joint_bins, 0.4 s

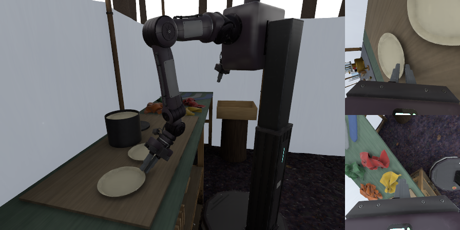R joints 115 74 -124 125 -65 -14 47, 438 -297 1065, 31 0 -95, -95 -1 -31, 0. L joints 35 88 -124 102 11 -58 73, 128 603 840, 13 70 -70, -13 -69 -71, 14. Torso joints 867. Base. Camera -447 923 1266, 73 -61 -30, -65 -76 -4

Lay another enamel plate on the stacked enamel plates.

128 128 128 128 128 128 128 0 127 125 129 119 123 134 133 33 128 128 128 128
